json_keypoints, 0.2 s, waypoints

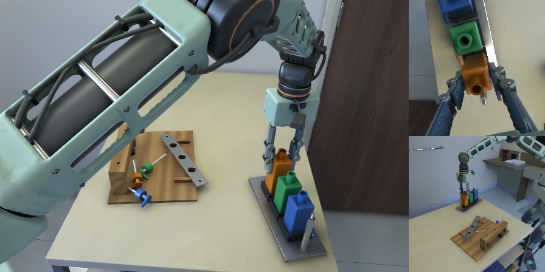R 654 37 111, 0 0 -100, -84 54 0, 41. Base. Camera 84 -286 623, 58 58 -57, 72 -70 2
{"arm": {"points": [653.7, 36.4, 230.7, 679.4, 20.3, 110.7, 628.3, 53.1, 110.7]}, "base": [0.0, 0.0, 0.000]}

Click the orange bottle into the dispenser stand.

{"arm": {"points": [653.5, 36.4, 216.1, 674.7, 23.2, 96.1, 632.7, 50.2, 96.0]}, "base": [-0.2, 0.0, 0.000]}
